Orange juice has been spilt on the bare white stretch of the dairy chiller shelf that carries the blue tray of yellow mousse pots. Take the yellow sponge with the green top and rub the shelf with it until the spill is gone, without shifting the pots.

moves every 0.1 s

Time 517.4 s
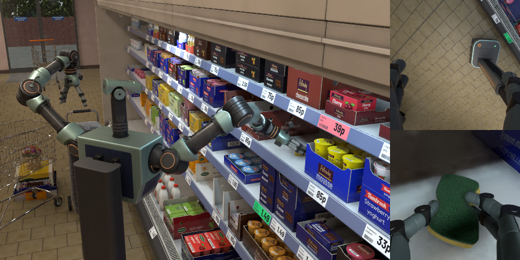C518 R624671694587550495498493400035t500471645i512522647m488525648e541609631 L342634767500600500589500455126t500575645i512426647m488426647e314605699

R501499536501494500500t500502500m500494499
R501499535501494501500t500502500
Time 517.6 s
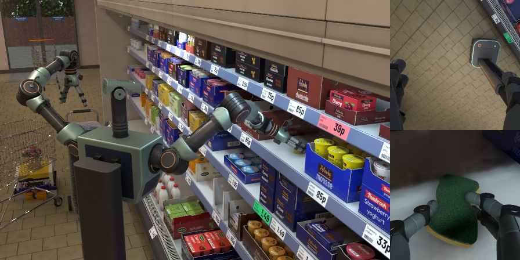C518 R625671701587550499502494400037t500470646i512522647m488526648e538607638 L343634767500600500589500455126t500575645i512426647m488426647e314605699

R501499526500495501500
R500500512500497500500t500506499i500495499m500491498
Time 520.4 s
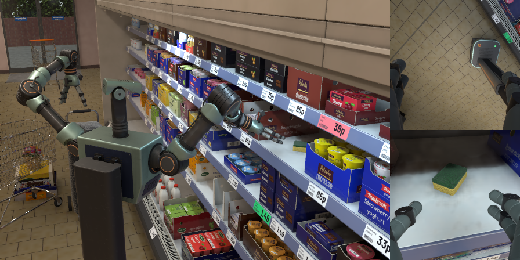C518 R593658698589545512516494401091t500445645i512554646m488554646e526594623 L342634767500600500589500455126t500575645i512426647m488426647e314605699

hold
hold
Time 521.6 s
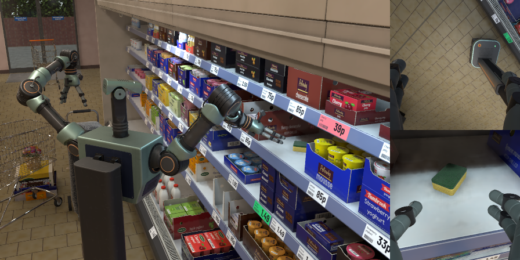C518 R593657698589545512516494401091t500445645i512554646m488554646e526595622 L343634767500600500589500455126t500575645i512426647m488426647e314605699

hold
hold
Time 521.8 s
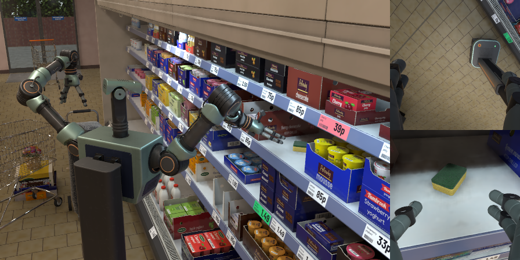C518 R593657698589545512516494401091t500445645i512554646m488554646e526595622 L343634767500600500589500455126t500575645i512426647m488426647e314605699

hold
hold
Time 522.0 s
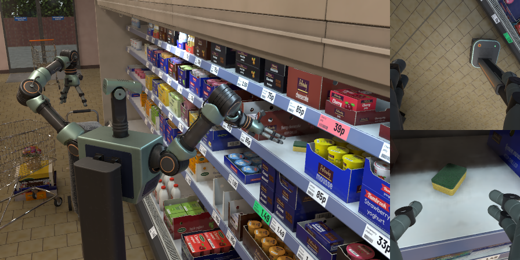C518 R593657698589545512516494401091t500445645i512554646m488554646e526595622 L343634767500600500589500455126t500575645i512426647m488426647e314605699

hold
hold
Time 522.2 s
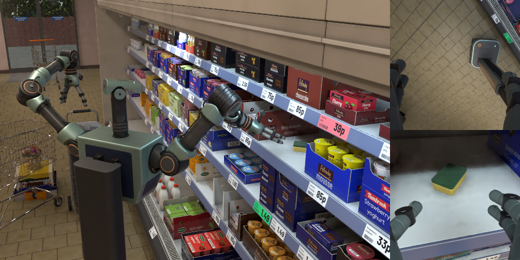C518 R593657698589545512516494401091t500445645i512554646m488554646e526595622 L343634767500600500589500455126t500575645i512426647m488426647e314605699

hold
hold
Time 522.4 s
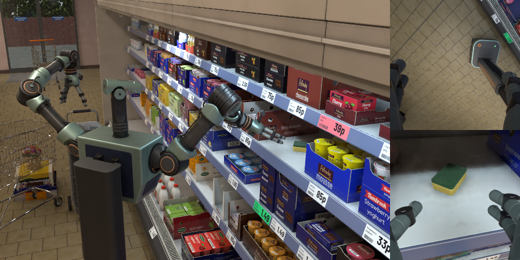C518 R593657698589545512516494401091t500445645i512554646m488554646e526595622 L343634767500600500589500455126t500575645i512426647m488426647e314605699

done
